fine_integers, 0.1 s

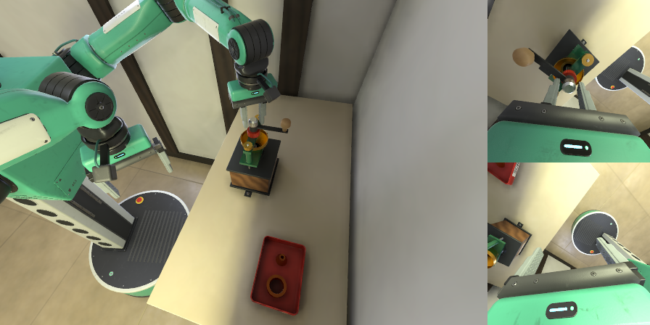R 421 -134 1080, 0 0 -100, -82 -57 0, 110. L 657 78 1055, -1 0 -100, -94 -33 1, 36. Base. Camera 688 -379 1474, -9 60 -80, 100 7 -6
42127,-13411,107999,27839,-14516,0,11000,65657,7799,105547,25582,-18171,-65,3593,0,0,0

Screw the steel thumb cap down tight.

42136,-13423,108006,27842,-14516,0,11000,65590,7810,105587,25569,-18150,-86,3593,-7,-7,-4
